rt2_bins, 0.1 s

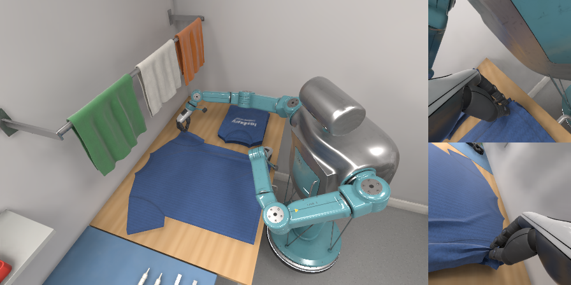R 636 -521 864, 7 2 -100, 94 33 8, 0, tips 15 36 125, 22 49 125, 4 48 125. L 257 -170 833, -9 -11 -99, 65 75 -14, 0, tips 15 -37 125, 22 -51 126, 2 -49 125. Base. Camera 646 521 1730, -13 -71 -69, -97 23 -6

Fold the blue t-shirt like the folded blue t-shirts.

0 129 129 133 128 128 128 255 128 128 128 128 128 128 128 128 128 128 129 129 128 130 128 255 128 128 128 128 128 128 128 128 128 128 128 128
